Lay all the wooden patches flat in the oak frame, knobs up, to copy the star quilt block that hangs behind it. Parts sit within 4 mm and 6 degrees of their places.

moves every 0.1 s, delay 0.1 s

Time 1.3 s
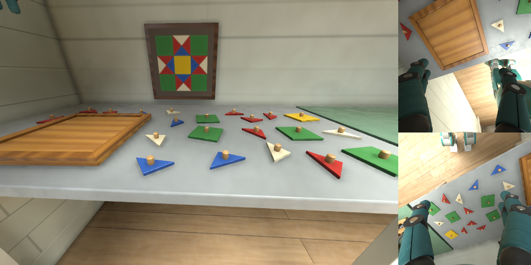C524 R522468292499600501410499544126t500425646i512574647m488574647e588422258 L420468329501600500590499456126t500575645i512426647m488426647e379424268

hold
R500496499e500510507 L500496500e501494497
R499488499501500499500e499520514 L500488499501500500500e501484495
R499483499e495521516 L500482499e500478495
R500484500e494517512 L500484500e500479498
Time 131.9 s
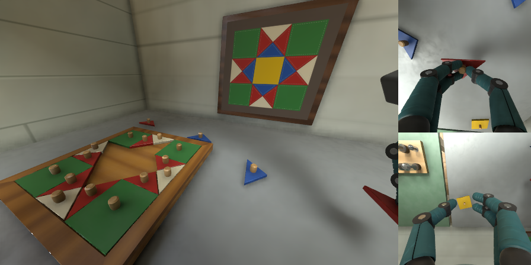C524 R638475236500600500408500539029t500477646i512523647m488522647e622438167 L552531276501600501537499593004t500510645i512488647m488491647e485461316

L439501530500524502500e441493526
L439501530500524502500e438493521
L439501529500524501500e434494516
L439501529500524501500e432495510
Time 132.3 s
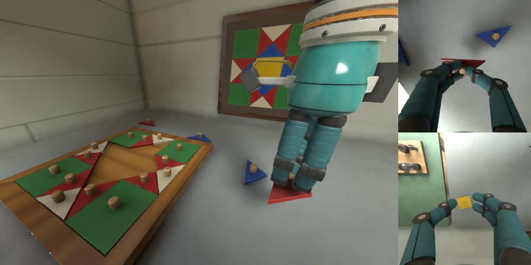C524 R638475236500600500408500539029t500477646i512523647m488522647e622438167 L526531288501600501568499574004t500510645i512488647m488491647e457458326

L440500529500524501500e431493503
L441500529500524501500e430493496
L441500529500523501500e431492488
L441500529500524501500e431490481
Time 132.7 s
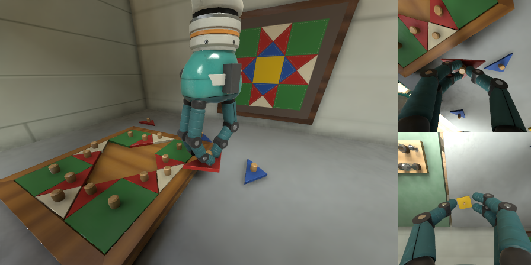C524 R638475237500600500408500539029t500477646i512523647m488522647e622438167 L500531301501600501589499545004t500510645i512488647m488491647e426454325

L441500529500524501500
L441500528500524501500
L441500529500524501500
L441500529500524501500
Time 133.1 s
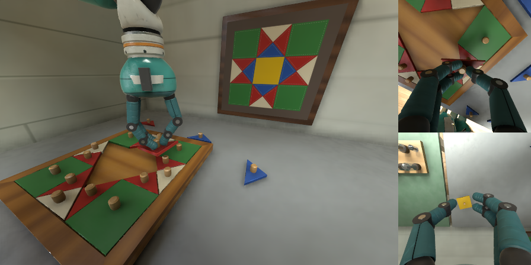C524 R638476237500600500408500539029t500477646i512523647m488522647e622438167 L474531314501600500599499511004t500510645i512488647m488491647e398451311

L443500528500525501500
L447502526500525501500
L455507522501524500500
L465510517501522500500
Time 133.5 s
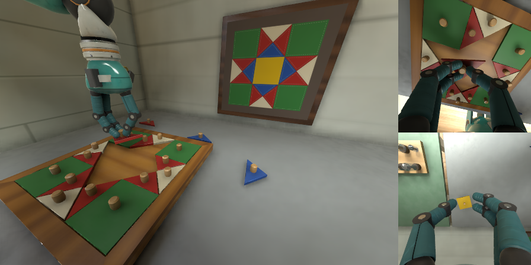C524 R638475236500600500408500539029t500477646i512523647m488522647e622438167 L450532326500600500597500475004t500510645i512488647m488491647e384447297

L480507510500515501500
hold
L500500501
hold
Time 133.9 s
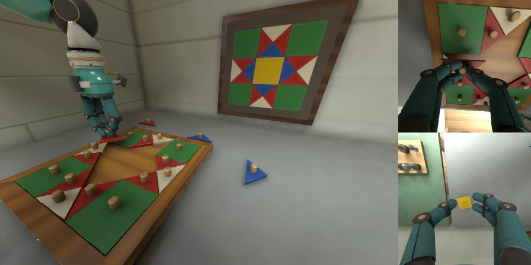C524 R638475236500600500408500539029t500477646i512523647m488522647e622438167 L443535329500600500591500459004t500510645i512488647m488491647e383446295

L500502500
L501509500t500497499i500505498m500503499
L501517500500501500500
L501518500
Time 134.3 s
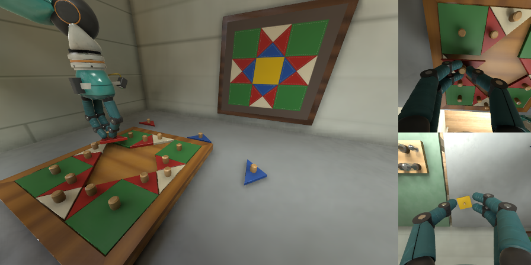C524 R638475236501600500408500539029t500477646i512523647m488522647e622438167 L443537330500600500591500459003t500510645i512488647m488491647e383448296

L500514501
L498509503
L496504505
L497502504
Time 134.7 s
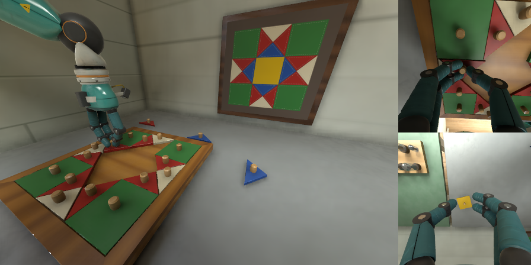C524 R638475236500600500408500539029t500477646i512523647m488522647e622438167 L442543331500600500591500458003t500510646i512488647m488492647e384449298

hold
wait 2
L499500501t500498500i500502500m500501500
L499499501t500499500i500500501m500500501
Lt500501500i500498500m500498500
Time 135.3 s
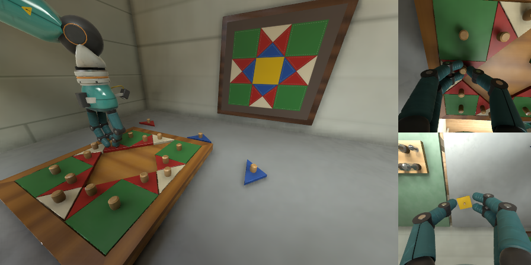C524 R638476236500600500408500539029t500477646i512523647m488522647e622438167 L442543331500600500591500458004t500512646i512489647m488492647e384449297

Lt500503499i500497499m500497499
L500499501t500504499i500496499m500496499
L500497501t500508500i500492500m500490500
L500488500t500510500i500491500m500488500
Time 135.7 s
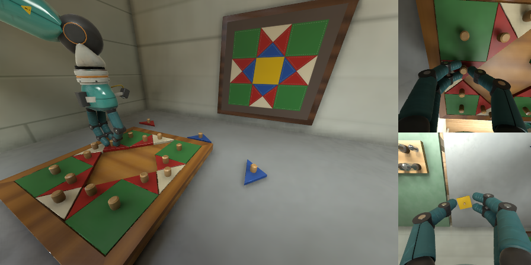C524 R638475236500600500408500539029t500477646i512523647m488522647e622438167 L442542331500600500591500458014t500516646i512484646m488487646e384449297

L501479502
L501480515500501500500m500495500
L501487530t500501500
L502494542500502500500e514505517
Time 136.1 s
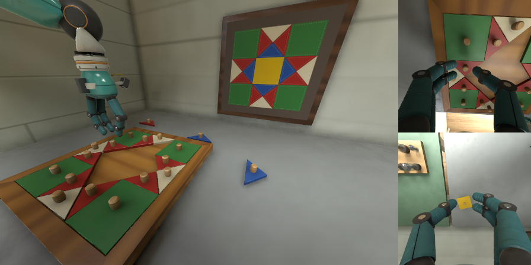C524 R638475236501600500408500539029t500477646i512523647m488522647e622438167 L442535338500600500590500457029t500524646i512478646m488478646e384448298

L502498547e519504521
L502499548500502500500e520507522
L502499548
L501501548500501500500
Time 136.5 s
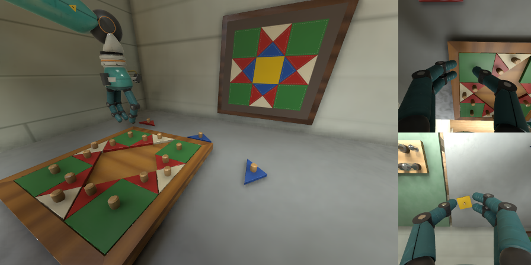C524 R638475236501600500408501539029t500477646i512523647m488522647e622438167 L443533359500600500589500455029t500524646i512477646m488478646e393451307

L501500548501502500500
L502501548
L502503547501501501500
L501506542501501501500
